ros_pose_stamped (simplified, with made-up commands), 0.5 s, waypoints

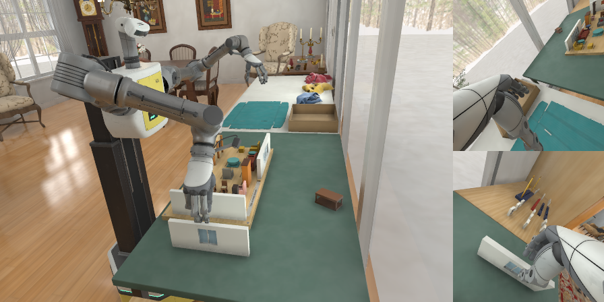R 529 -557 119, -1 0 -100, -1 -100 0, 27, tips 15 29 134, 25 72 135, 7 73 135, -11 43 71. L 473 540 236, 0 0 -100, -87 50 0, 104, tips 9 10 133, 25 -112 135, 7 -113 135, -11 -113 131. Base. Camera 785 -1186 596, -26 88 -41, 97 25 -8
right_pose: {position: {x: 0.5285, y: -0.5575, z: 0.1191}, orientation: {x: 1.000, y: -0.003, z: -0.005, w: 0.001}}
right_gripper: {position: 0.0270}
right_thumb: {thumb_x: 0.0151, thumb_y: 0.0292, thumb_z: 0.1338}
right_index: {index_x: 0.0254, index_y: 0.0722, index_z: 0.1351}
right_middle: {middle_x: 0.0071, middle_y: 0.0726, middle_z: 0.1348}
right_ring: {ring_x: -0.0107, ring_y: 0.0433, ring_z: 0.0712}
left_pose: {position: {x: 0.4735, y: 0.5395, z: 0.2362}, orientation: {x: -0.502, y: 0.865, z: 0.001, w: 0.001}}
left_gripper: {position: 0.1037}
left_thumb: {thumb_x: 0.0088, thumb_y: 0.0100, thumb_z: 0.1331}
left_index: {index_x: 0.0249, index_y: -0.1124, index_z: 0.1349}
left_middle: {middle_x: 0.0065, middle_y: -0.1126, middle_z: 0.1353}
left_ring: {ring_x: -0.0113, ring_y: -0.1132, ring_z: 0.1313}
base: {forward: 0.0000, left: 0.0000, turn_left: 0.000}

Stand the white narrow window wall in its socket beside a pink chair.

right_pose: {position: {x: 0.5315, y: -0.5649, z: 0.1111}, orientation: {x: 1.000, y: -0.002, z: -0.001, w: 0.001}}
right_gripper: {position: 0.0274}
right_thumb: {thumb_x: 0.0151, thumb_y: 0.0286, thumb_z: 0.1336}
right_middle: {middle_x: 0.0071, middle_y: 0.0728, middle_z: 0.1348}
right_ring: {ring_x: -0.0107, ring_y: 0.0437, ring_z: 0.0704}
left_pose: {position: {x: 0.4734, y: 0.5398, z: 0.2359}, orientation: {x: -0.502, y: 0.865, z: 0.001, w: 0.000}}
left_thumb: {thumb_x: 0.0088, thumb_y: 0.0099, thumb_z: 0.1331}
base: {forward: -0.0001, left: 0.0000, turn_left: 0.000}
